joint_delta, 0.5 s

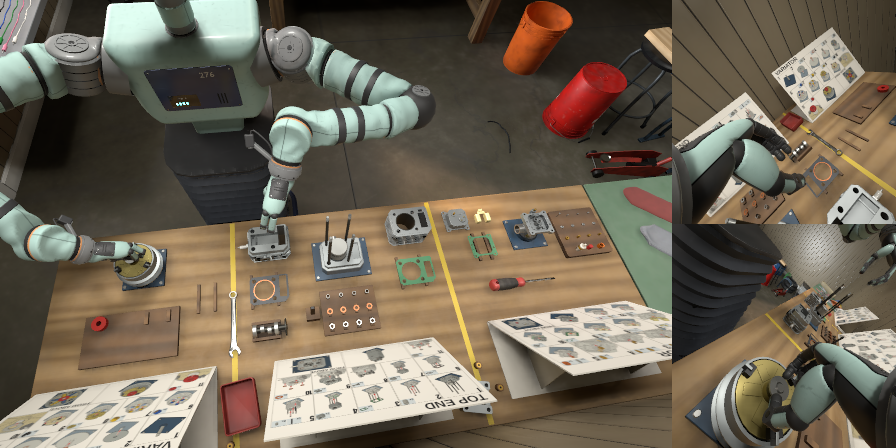R joints 100 73 -131 109 -30 32 74, 385 -236 89, -4 0 -100, 0 100 0, 15, tips 14 19 91, 14 55 92, 5 37 54. L joints 65 72 -44 137 92 -88 102, 407 134 279, -5 -26 -97, -98 17 0, 30, tips 13 -18 105, 18 -61 105, 4 -60 105. Torso joints 277. Base. Camera 775 202 965, -43 10 -89, 14 99 5

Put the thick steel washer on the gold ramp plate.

R490497504497502493497485t500502498i501495498m500500500 L500500500500500500500501t500500500i500500500m500499500 B500500500
